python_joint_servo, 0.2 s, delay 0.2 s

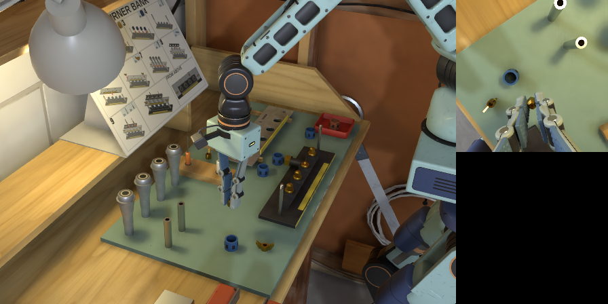R joints -48 38 -16 101 15 42 -49, 437 301 112, 1 1 -100, 96 -29 0, 12. Torso joints 377. Base. Camera 55 1199 835, 34 -78 -53, -91 -41 2
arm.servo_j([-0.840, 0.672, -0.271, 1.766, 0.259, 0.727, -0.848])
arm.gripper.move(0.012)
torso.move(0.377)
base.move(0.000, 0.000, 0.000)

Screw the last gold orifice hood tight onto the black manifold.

arm.servo_j([-0.583, 0.474, -0.120, 2.047, 0.101, 0.625, -1.490])
arm.gripper.move(0.000)
